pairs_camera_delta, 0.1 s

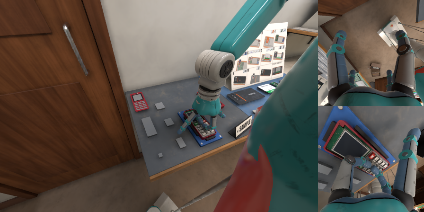R 158 69 416, 10 80 60, 35 53 -77, 2, tips 0 -8 111, 91 0 113, 0 8 112, -94 0 111. L -407 -56 6, 0 73 68, 71 -48 52, 126, tips 0 73 123, 73 0 123, 0 -73 123, -73 0 123. Base. Head -45 43. Camera 1162, 0 -73 -68

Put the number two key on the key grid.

R: position x=-3 y=-1 z=+1 grip=-2 thumb thumb_x=+0 thumb_y=+1 thumb_z=-1 index index_x=+3 index_y=+0 index_z=-4 middle middle_x=+0 middle_y=-2 middle_z=-1 ring ring_x=+0 ring_y=+0 ring_z=+0 | L: position x=+0 y=+0 z=+0 | base forward=+0 left=+0 turn_left=+0.0
